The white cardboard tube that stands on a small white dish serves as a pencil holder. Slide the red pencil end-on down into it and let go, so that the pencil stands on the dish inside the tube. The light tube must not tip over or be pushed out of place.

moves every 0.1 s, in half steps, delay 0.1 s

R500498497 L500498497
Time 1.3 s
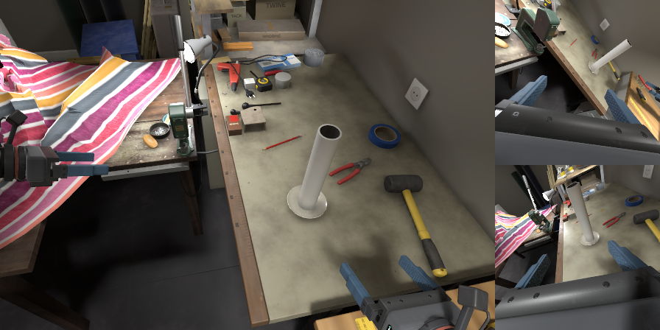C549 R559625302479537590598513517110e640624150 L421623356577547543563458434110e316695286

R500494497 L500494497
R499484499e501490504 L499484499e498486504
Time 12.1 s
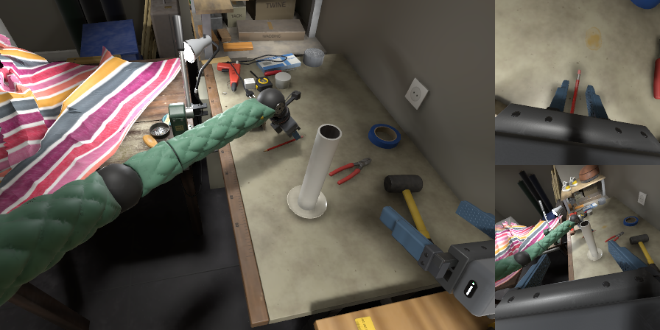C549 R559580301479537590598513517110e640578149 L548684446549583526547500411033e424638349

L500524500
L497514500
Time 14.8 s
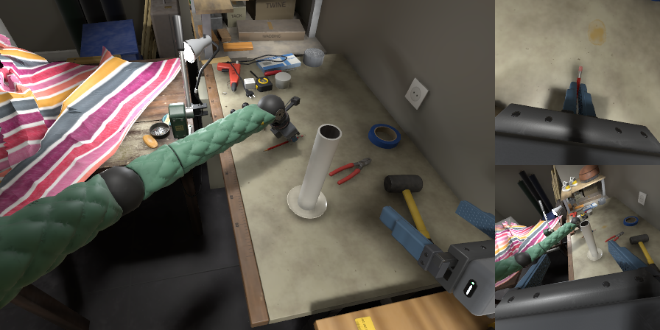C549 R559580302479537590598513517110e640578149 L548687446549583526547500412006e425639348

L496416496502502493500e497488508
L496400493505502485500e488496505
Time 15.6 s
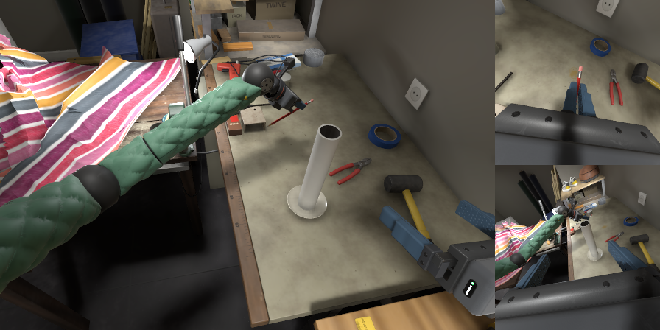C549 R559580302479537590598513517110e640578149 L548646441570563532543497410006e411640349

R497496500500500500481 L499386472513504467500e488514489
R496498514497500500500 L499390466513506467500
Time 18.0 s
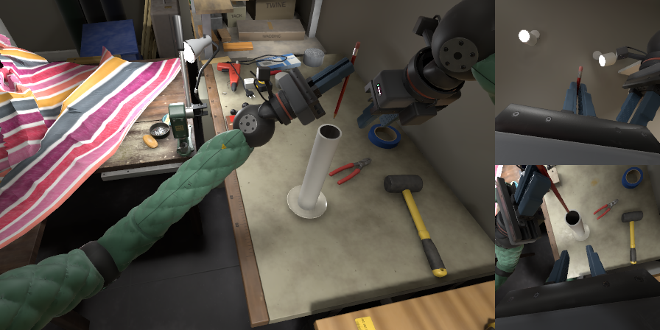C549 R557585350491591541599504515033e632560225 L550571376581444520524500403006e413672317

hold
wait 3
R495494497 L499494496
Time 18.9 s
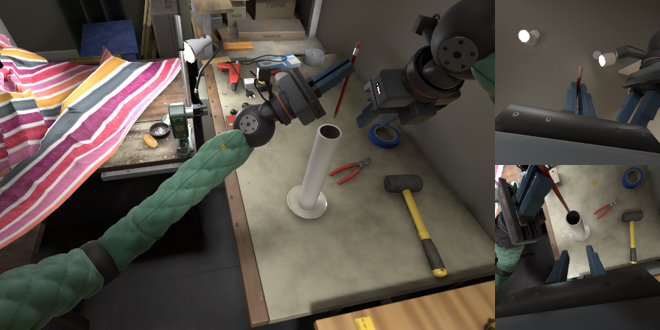C549 R557585349491591541599503515033e632560225 L550571375581445520524500403006e413672317

R497496500 L500530500
R494496514497500500500 L500554500
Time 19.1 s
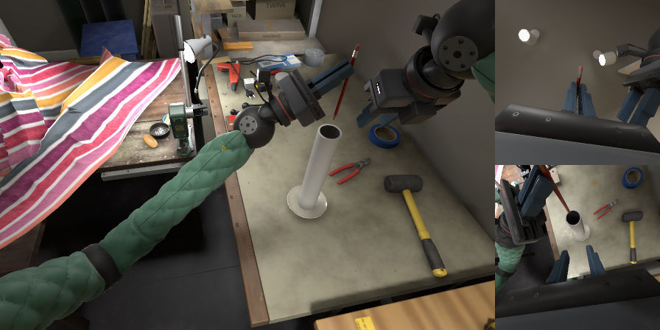C549 R557584350491591541599503515033e632560225 L550573376581445520524501403006e414673315

R488498532494500500500 L499572499499500499500
R485500549486500496500 L497584500
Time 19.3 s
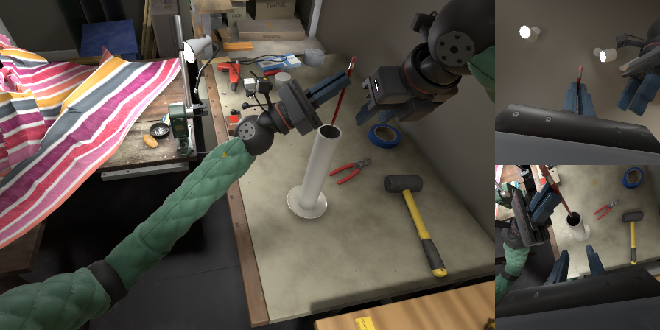C549 R556584352491591540599504515033e631560227 L550580376581445520524500403006e418678307

R483500559478500493500e451476587 L497584500
R479502564471500491500 L497572500
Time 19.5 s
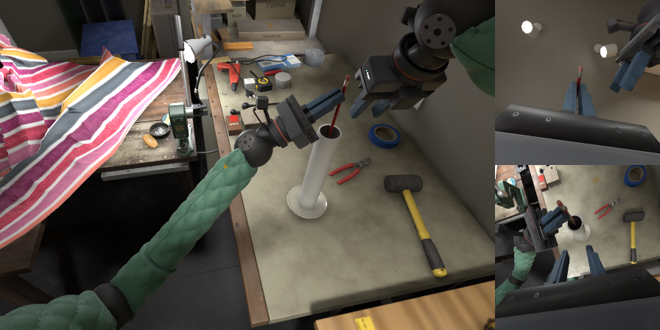C549 R555585356491593536599504515033e628558233 L550587376581444520524500403006e423684295

R479504564465500491500 L497560500
R481512554465500491500 L497538500
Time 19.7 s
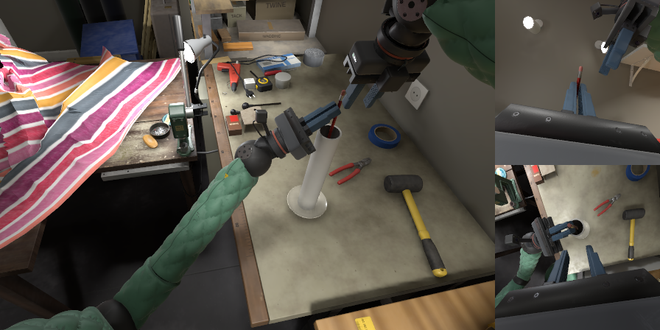C549 R553586365494597522599502514033e622554243 L550598376581444520524500403006e426687287

R485516546468500491500 L497522500
R490528533478500493500 L497508497
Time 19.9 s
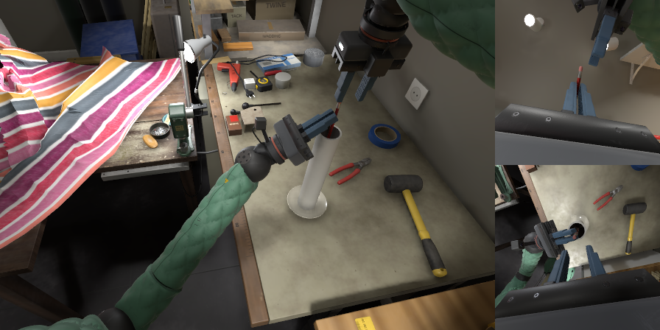C549 R551587371497600509599501514033e614552254 L550602376581444520524500403006e428688283

R492534524488500495500 L499500496
R498530510
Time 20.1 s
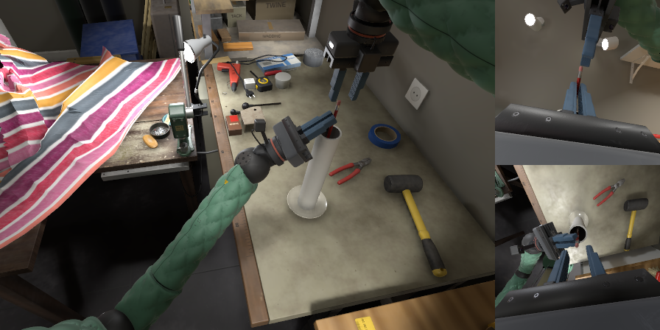C549 R550591375499600501599501514033e608551261 L550603376581444520524500403006e428689282

R499518501
R500506497
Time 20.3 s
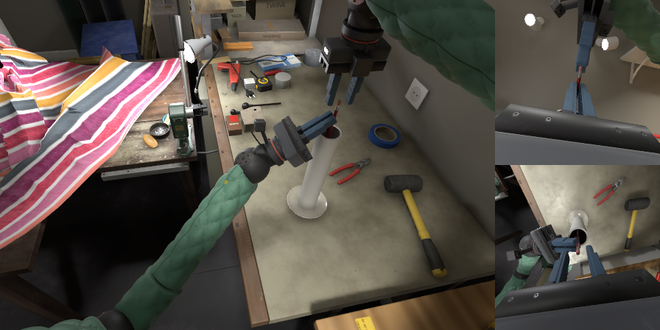C549 R550594376500600500599500514033e606553263 L550603376581444520524500403006e428689282

R500500497
hold
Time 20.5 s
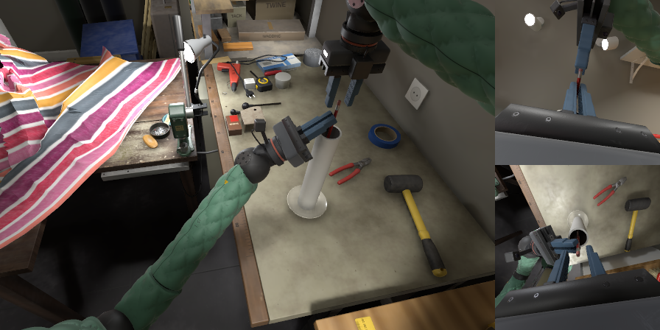C549 R550595376500600500599500514033e606554263 L550603376581444520524500403006e428689282

R499498499500500500495
hold
L499496499
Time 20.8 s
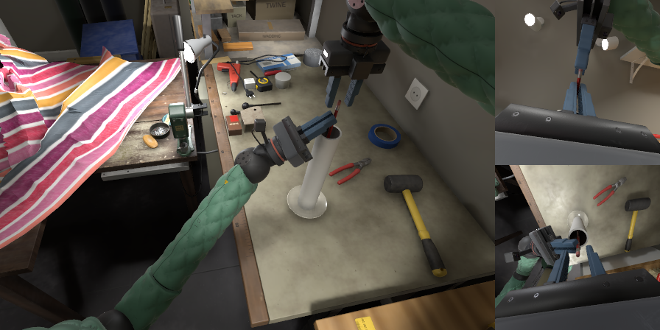C549 R550595376500600500599500514033e606554263 L550603376581444520524500403006e428689282

R500496497500500500495
hold
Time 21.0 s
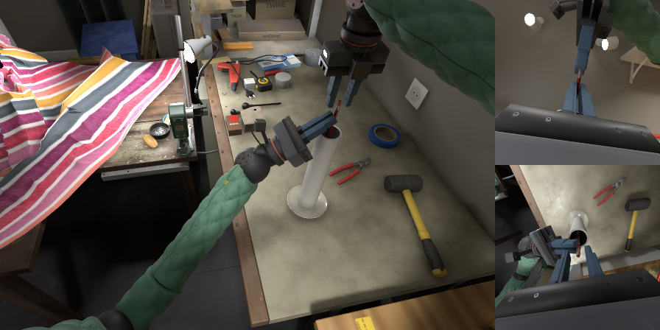C549 R550595376500600500599500514028e606554263 L550603376581444520524500403006e428689282

R497496497500500500495
hold
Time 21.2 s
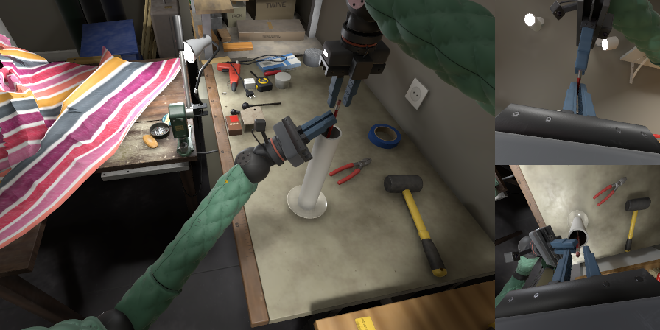C549 R550595376500600500599500514023e606554263 L550603376581444520524500403006e428689282

R499496499500500500495
hold
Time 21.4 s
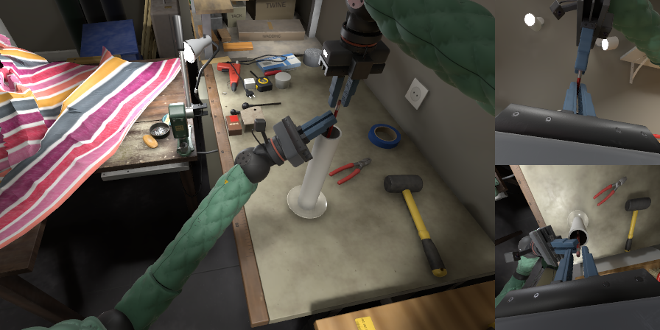C549 R550595376500600500599500514018e606554263 L550603376581444520524500403006e428689282

R500498497500500500496
hold
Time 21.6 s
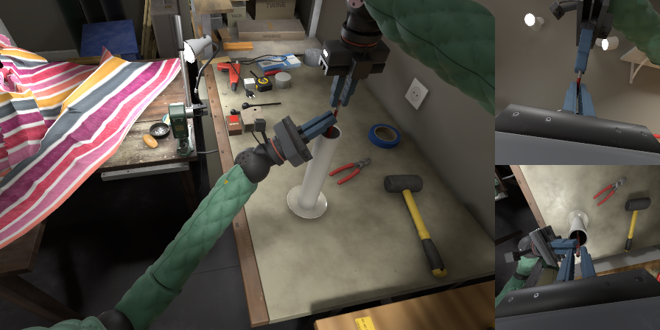C549 R550595376500600500599500514013e606554263 L550603376581444520524500403006e428689282

R499498496500500500497
hold
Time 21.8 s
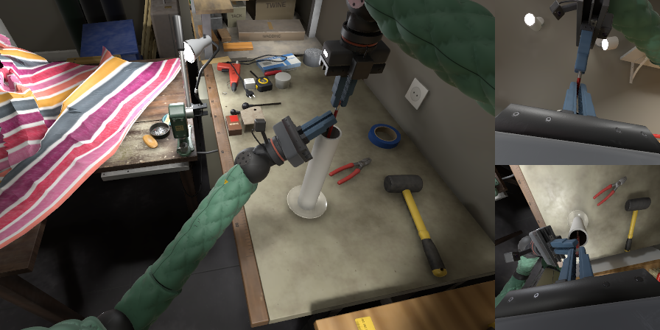C549 R550595376500600500599500514008e606554263 L550603376581444520524500403006e428689282

hold
hold
hold
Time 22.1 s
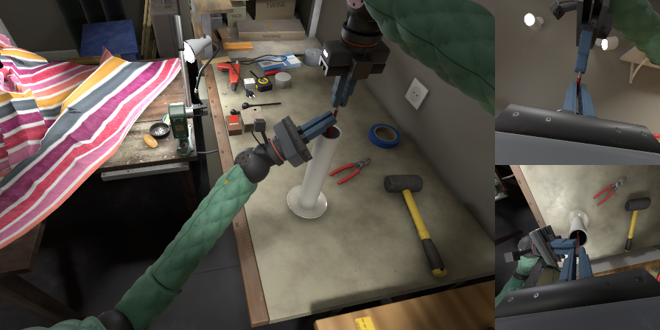C549 R550595376500600500599500514007e606554263 L550603376581444520524500403006e428689282

L499496499500500500519
hold
hold
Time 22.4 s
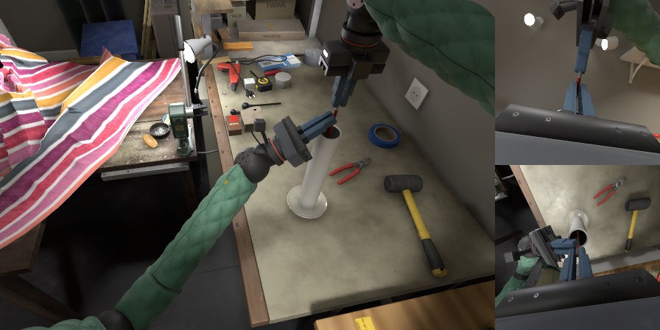C549 R550595376500600500599500514007e606554263 L550603376581444520524500403006e428689282

hold
R499496499 L500498497
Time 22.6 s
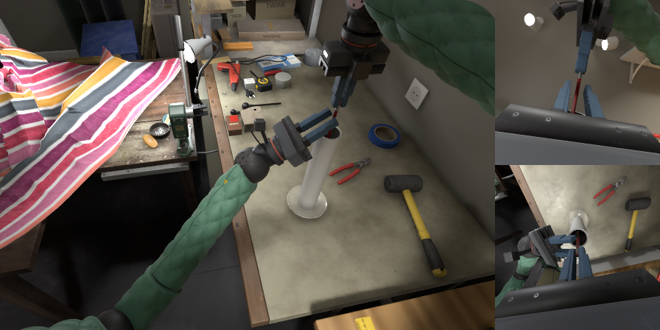C549 R550595376500600500599500514007e606554263 L550603376581444520524500403025e428689282

hold
L490496495500500500514
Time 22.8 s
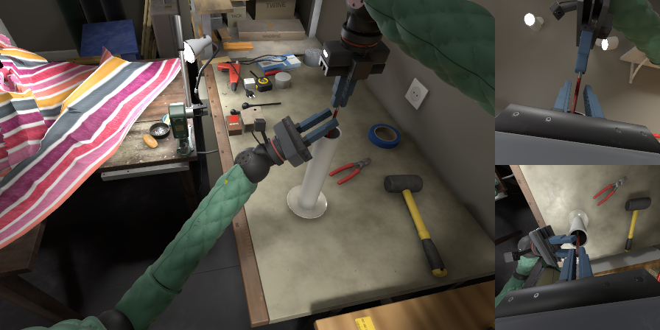C549 R550595376500600500599500514007e606554263 L550603376581444520524500403025e428689282

L471494491
R499502496e496502504 L448494484500500500522
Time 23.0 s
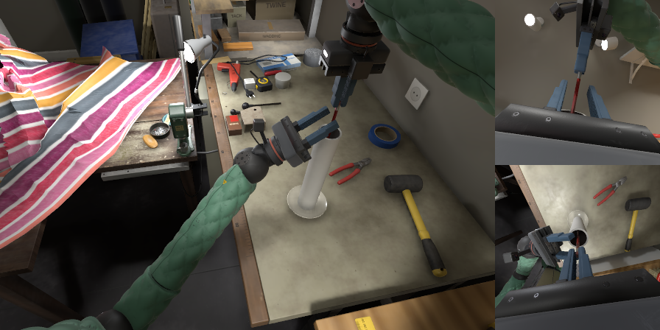C549 R550595376500600500599500514007e606554263 L548602375581444520524500403039e427689282

R499514496 L428494479
R500532497 L411492475500500500517
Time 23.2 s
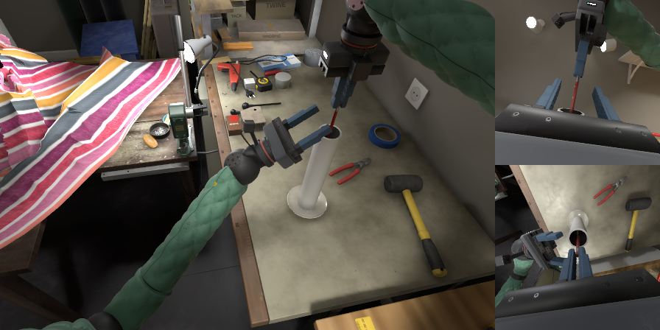C549 R550596376500600500599500514007e606553263 L544602374581444520524500403060e422690281

R500556497 L405492475
R500570497 L411492475
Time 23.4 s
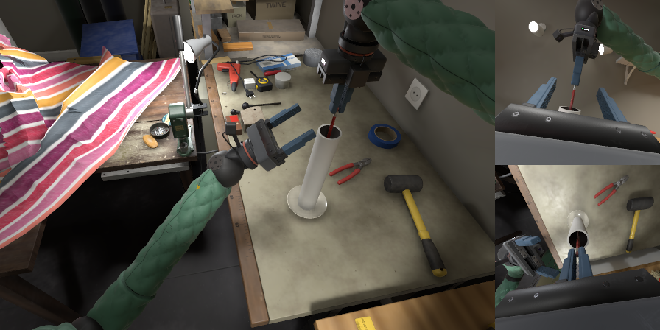C549 R550601376500600500599500514007e606555263 L532602371581445520524499403077e413691279

R500576497 L421494477
R502566496e496540504 L437494481
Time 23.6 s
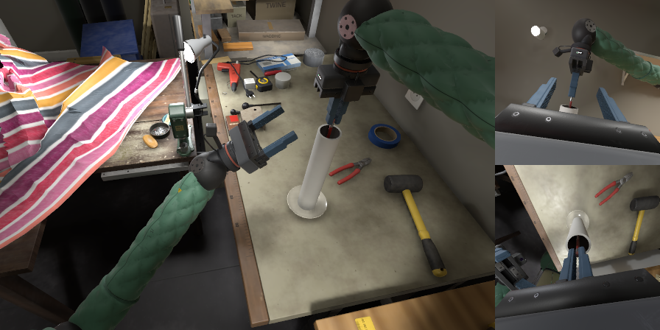C549 R550609376500600499599500514007e607560263 L522601369581445520524499403077e404692277

R502550496e496526504 L460494485
R502530496 L475494490e497504494
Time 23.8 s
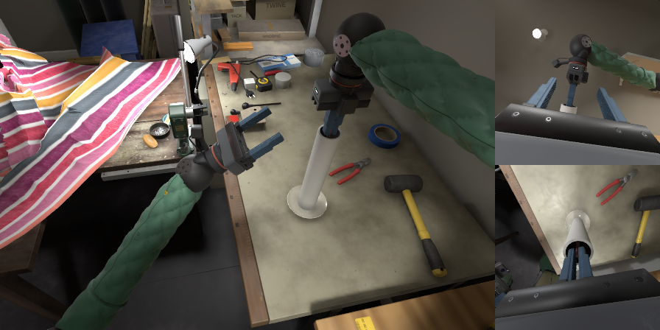C549 R550615376500600499599500514007e607564263 L517601368581445520524499403077e398692274

R500516497
hold
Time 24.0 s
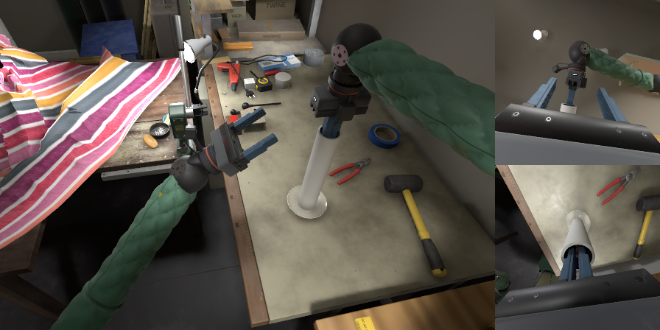C549 R550620376500600500599500514007e607565262 L513601367581445520524499403077e396693273

hold
R500498497
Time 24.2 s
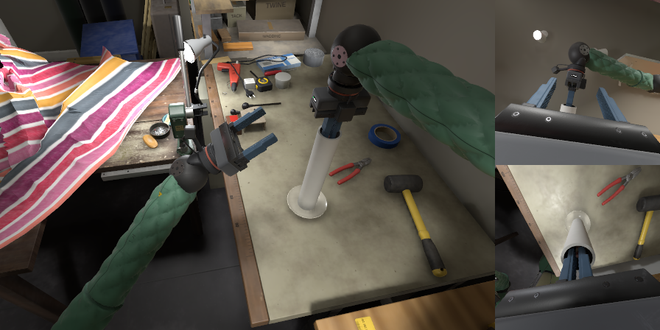C549 R550620376500600500599500514007e607565263 L513601367581445520524499403077e397693272

hold
L500498497
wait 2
